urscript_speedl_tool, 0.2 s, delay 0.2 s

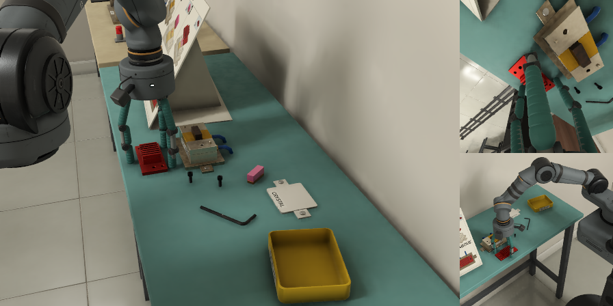R -164 538 965, 0 100 -1, 96 0 28, 87. Base. Camera 550, -1 49 87, 100 2 0

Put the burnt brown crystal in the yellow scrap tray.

speedl(in_tool([-0.001, 0.004, -0.133, 0.00, 0.00, 0.00]), a=5)
rq_move(82)
set_base([0.000, 0.000, 0.00])
